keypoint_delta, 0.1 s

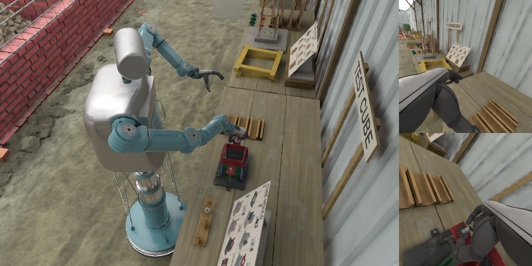R 188 1295 1131, 3 100 -2, 97 -2 24, 22, tips 17 20 107, 17 72 108, 6 44 69. L 78 1146 1449, 63 64 -44, -57 0 -82, 96, tips 15 26 115, 21 -119 116, 4 -120 117. Base. Camera 1421, -2 73 68, 100 2 0

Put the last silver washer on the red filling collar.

R500500500495501498505500501t499497500i499504499m500499504 Lt501501500i500500500m500500500 B500500500
